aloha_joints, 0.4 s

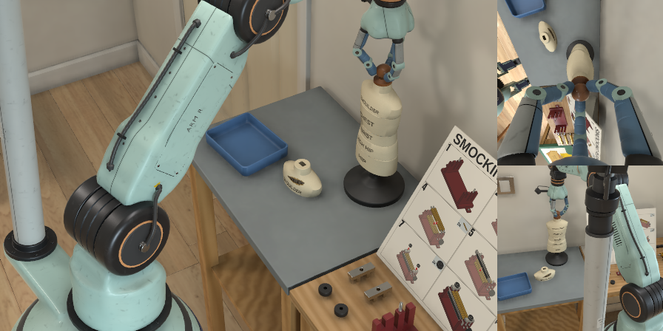R joints -5 32 64 -1 76 52, 588 51 304, 0 0 -100, 69 -73 0, 22, tips 0 -19 146, 18 9 147, -16 10 146. Torso joints 276. Base. Camera -376 -808 1206, 44 60 -67, 78 -62 -4
[-0.088, 0.567, 1.110, -0.012, 1.327, 0.903, 0.15, 0.000, -0.019, 0.146, 0.018, 0.009, 0.147, -0.016, 0.010, 0.146, 0.276, 0.000, 0.000, 0.000]

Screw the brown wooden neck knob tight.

[-0.088, 0.564, 1.099, -0.013, 1.340, 0.906, 0.26, 0.000, -0.029, 0.146, 0.026, 0.014, 0.147, -0.026, 0.015, 0.146, 0.276, 0.000, 0.000, 0.000]
